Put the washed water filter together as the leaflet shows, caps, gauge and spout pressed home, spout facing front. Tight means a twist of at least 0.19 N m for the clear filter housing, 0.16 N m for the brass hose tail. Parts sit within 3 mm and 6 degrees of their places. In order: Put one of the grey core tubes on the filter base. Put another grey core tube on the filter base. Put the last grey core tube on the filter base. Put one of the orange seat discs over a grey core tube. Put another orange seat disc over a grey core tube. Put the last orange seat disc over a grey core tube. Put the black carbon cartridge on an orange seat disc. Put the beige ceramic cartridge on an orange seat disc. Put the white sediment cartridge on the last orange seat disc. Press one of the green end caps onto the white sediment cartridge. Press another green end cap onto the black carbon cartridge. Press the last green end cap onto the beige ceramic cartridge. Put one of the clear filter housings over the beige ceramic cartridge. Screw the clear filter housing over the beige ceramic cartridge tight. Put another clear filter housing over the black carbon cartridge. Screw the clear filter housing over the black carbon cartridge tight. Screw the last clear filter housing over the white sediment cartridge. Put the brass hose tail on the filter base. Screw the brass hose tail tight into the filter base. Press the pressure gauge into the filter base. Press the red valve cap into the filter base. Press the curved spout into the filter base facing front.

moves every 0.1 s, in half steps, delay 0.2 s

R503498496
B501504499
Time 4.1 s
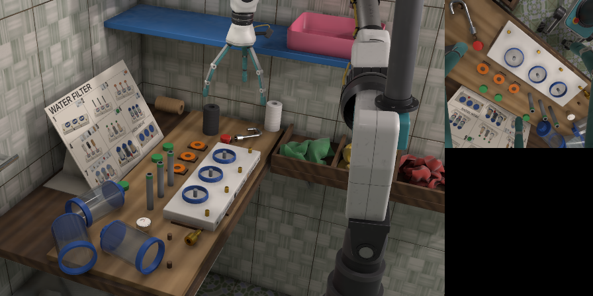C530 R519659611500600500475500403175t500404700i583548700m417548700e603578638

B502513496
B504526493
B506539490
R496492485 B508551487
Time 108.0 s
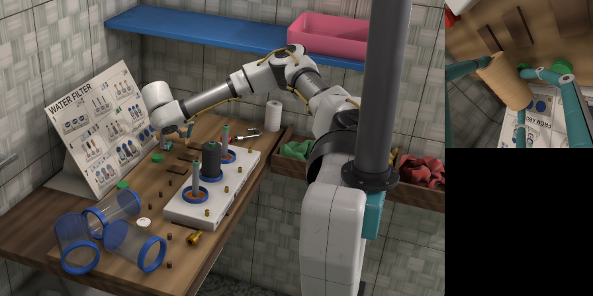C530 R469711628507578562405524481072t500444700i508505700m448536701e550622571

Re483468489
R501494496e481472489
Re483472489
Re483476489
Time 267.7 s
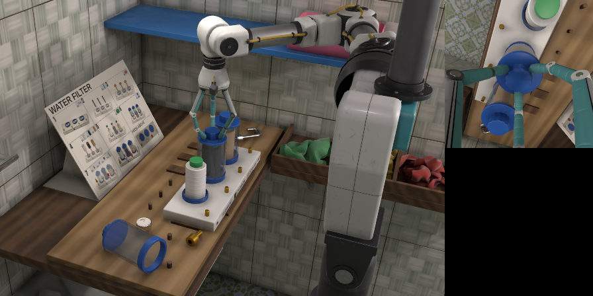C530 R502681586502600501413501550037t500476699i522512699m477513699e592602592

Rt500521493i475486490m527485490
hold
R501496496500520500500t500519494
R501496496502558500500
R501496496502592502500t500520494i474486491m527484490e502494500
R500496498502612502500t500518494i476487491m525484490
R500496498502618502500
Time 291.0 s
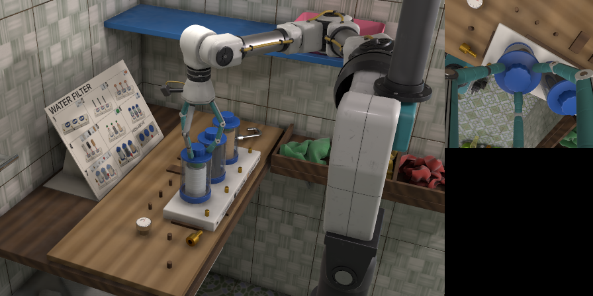C530 R491680560499600499519501598052t500467699i527517699m471516699e578607592

R500498498502358502500i501500500
R500498498502358500500
R503498496502358500500m501501500
R503498496502358500500
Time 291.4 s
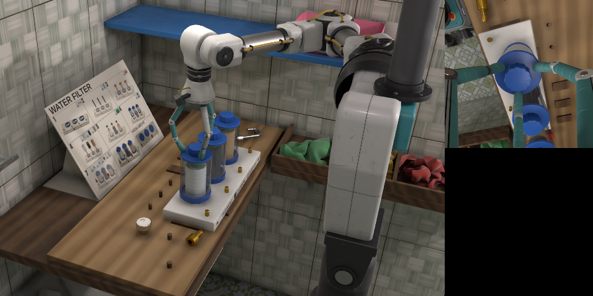C530 R491680560499600499440500580053t500467699i528516699m471516699e578606592

R501498496500358502500m501501501
R500498498500358502500e504492501
R500498498502358502500
R501498496502356500500
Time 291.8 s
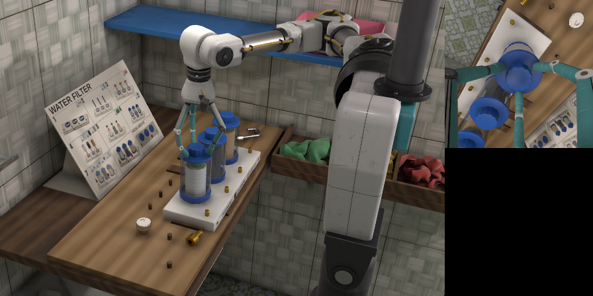C530 R491680560499600499400499510052t500467699i528516699m471517699e578606592

R501498496502356500500
R501498496502356500500
R501498496502358502500
R503498496502358502500e506494501
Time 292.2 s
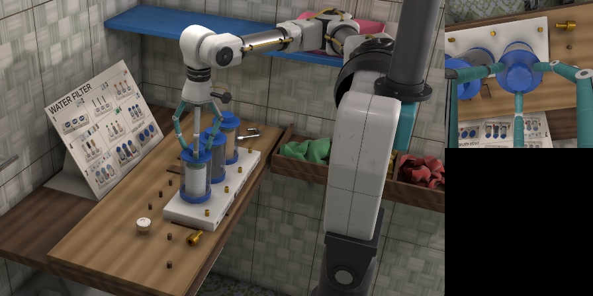C530 R491680560500600499426499432052t500467699i528516699m472517700e578606592

R503498496502358502500
R502498498502358500500
R500498498502358500500m500500499
R500498498502358500500m500499499
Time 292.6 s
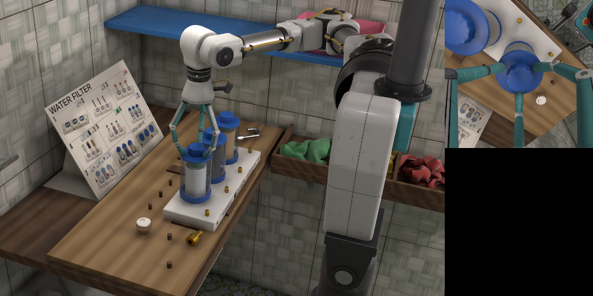C530 R491680560499600499501499400053t500467699i528516699m472517700e578605592

R501498496502358502500e508492501
R503498496502358502500
R502498498502358502500
R500498498502358502500
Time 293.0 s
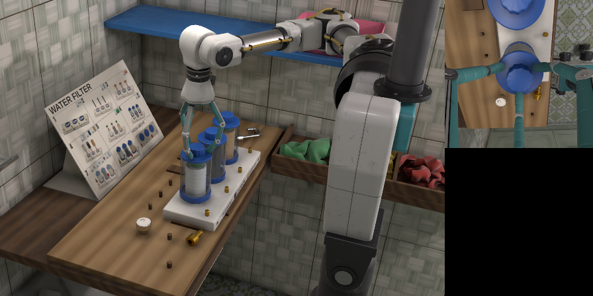C530 R491680560499600499575500433052t500467699i528517699m472516699e578604592

R500498498502358502500
R500498498502364502500
R500498498500404500500
R500498498500448500500i501499500
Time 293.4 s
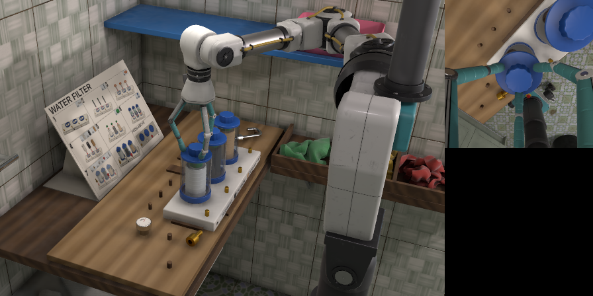C530 R491680560499600499599501510052t500467699i528517699m472516699e578604592

Ri502499500
R501498496
hold
Ri501499501
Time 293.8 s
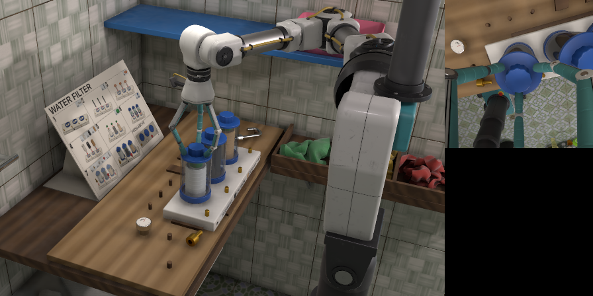C530 R491680560499600499591501542052t500467699i528516699m472516699e578605592

Rt500504500i496498500m504498500
hold
Rt500504500i495498500m504498500
Rt500504500i496498500m503498500
Rt500504500i496498500m503498500
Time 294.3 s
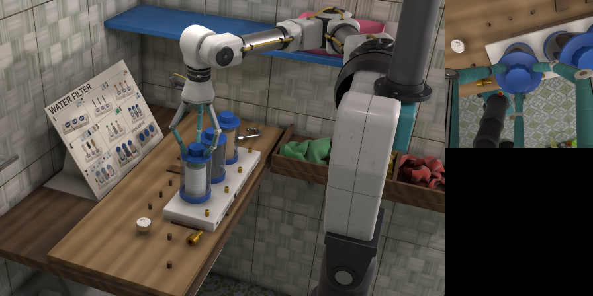C530 R491680560499600499591501542046t500471699i526515699m475515699e578605592

Rt500504500i496498500m499500500
Rt500499500i496498500
Ri496497500
Ri496497500
Rt500505499i494496498m506497499
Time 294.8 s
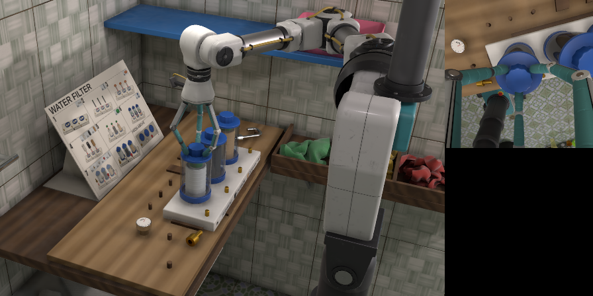C530 R491680560499600499591501542042t500472699i522513700m475514699e578605592

Rt500516496i481489493m519489494
Rt500525492i469482487m531482488
R501498496500526500500t500527491i466480485m533481486
R503498496500570500500e506494501
R503498496500610500500
R501498496498632500500i466482486m531479487
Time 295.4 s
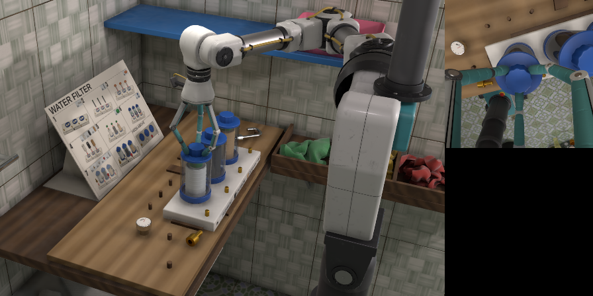C530 R491680560499600499596501528036t500476698i521511699m478514698e578605592

R501498496498640500500
R501498496498642498500
R501498496498642498500
R499498496498642498500e504498501
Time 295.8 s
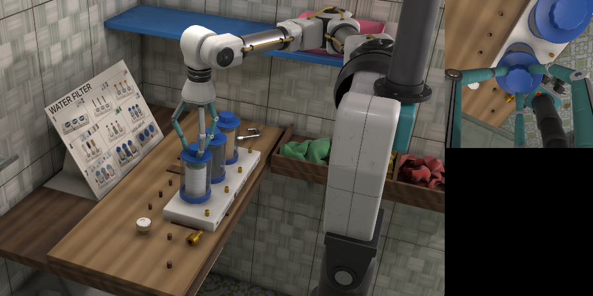C530 R491680560499600499588500452036t500476698i521511699m478514699e578605592

R498498498498642500500
R498498498500642500500
R498498498500644500500t500525492i465483486m530478487
R498498498500644500500
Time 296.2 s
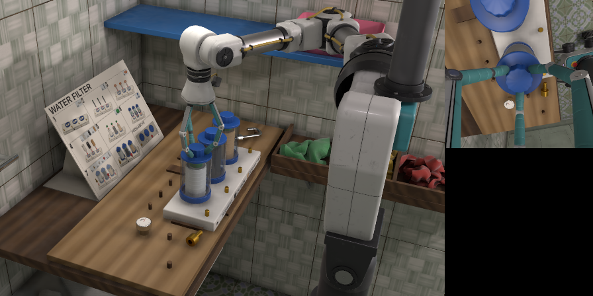C530 R492680560500600499523499403036t500476698i521512699m479515699e578605592

R498498498498644500500
R498498498498642500500e508496501
R498498500498642500500i464483485m530477487
R498496500498642498500
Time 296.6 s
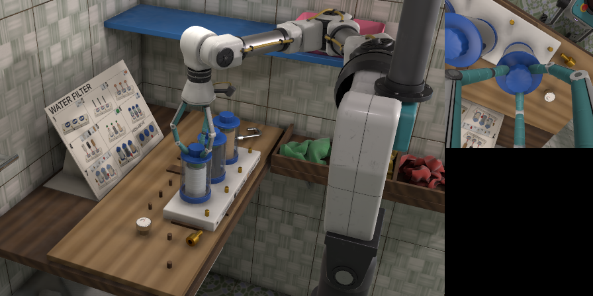C530 R492680560499600499443499418036t500476698i521512699m478514698e578606592

R498498500498644498500
R498498500500644498500
R498498502500642500500
R500498502500642500500
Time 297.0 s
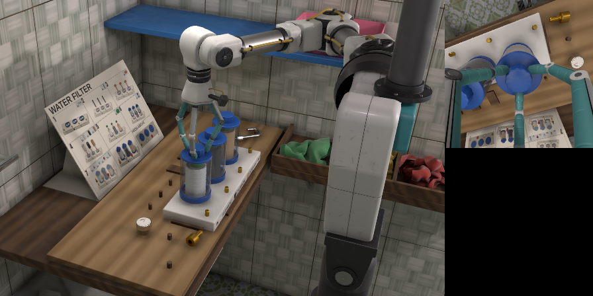C530 R491680559500600498401500487036t500476698i521512699m478514698e577606592

R500498502500642500500e510496501
R500498502500644498500
R500496502498644498500
R502498502498644500500
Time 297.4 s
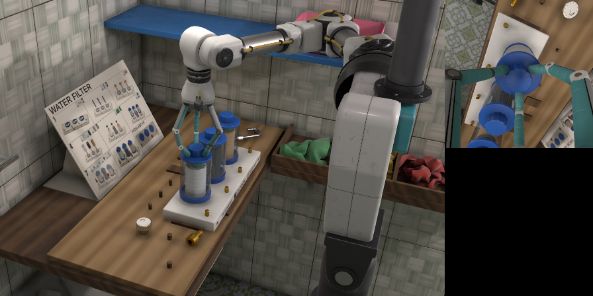C530 R491680559499600499423500564036t500475698i520512699m478513698e578606592

R502498500500642500500
R504498501500642500500
R502498500500642498500e506496501
R502498500498644498500
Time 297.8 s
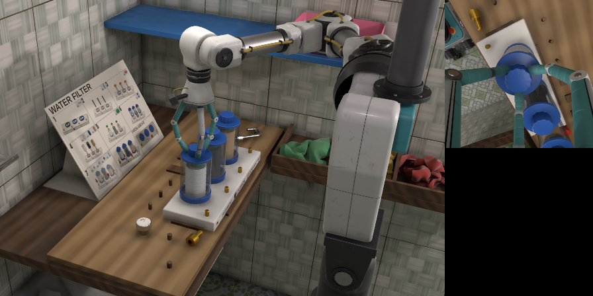C530 R491680560499600499496501600036t500475698i520512699m477513698e578607592

R502496498498618498500
R502496498500574500500
hold
hold
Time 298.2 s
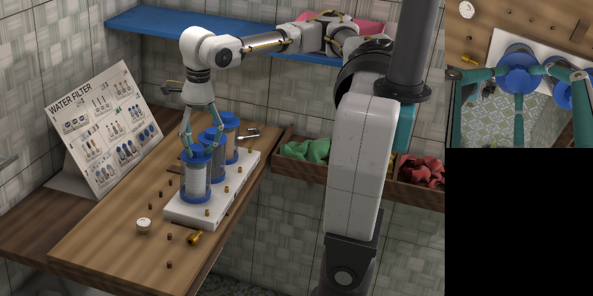C530 R491680560499600499562501578036t500475698i520512699m477513699e578607592

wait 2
Rt500513496i482491494m517489494
R503496496500502500500t500501500i500500501m500500501
Rt500499500i501500500m499500500
R503498496500500500500t500499500i501501500m499501500
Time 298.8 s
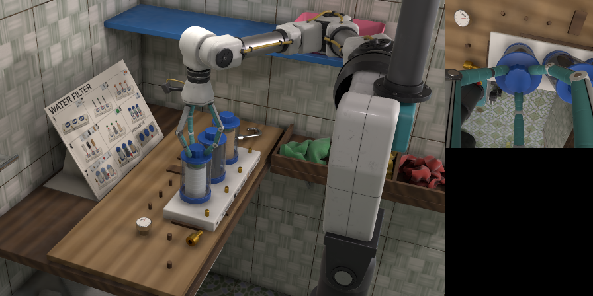C530 R491680560499600499565501576038t500474698i521512699m477513699e578607592

Rt500499499i501501499m498501499
R502498498500490500500t500498500i501502500m498501500
R502498498500452500500t500495500i506504500m496502500
R500498498500408502500t500495501i507504500m498501501
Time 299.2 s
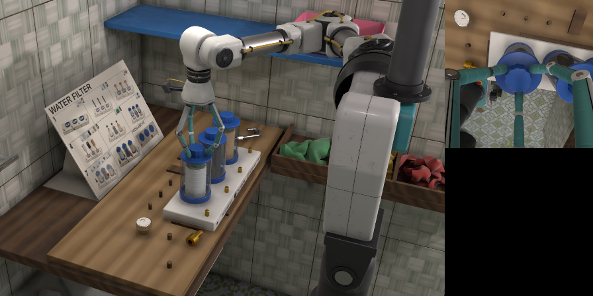C530 R491680560499600499564501577043t500472698i523513699m474515699e578607592

R501498496502374502500t500497501
R501498496502362502500m499500501
R501498496502358502500i500500501m500502500
R500498498502358502500i499499500e504492501
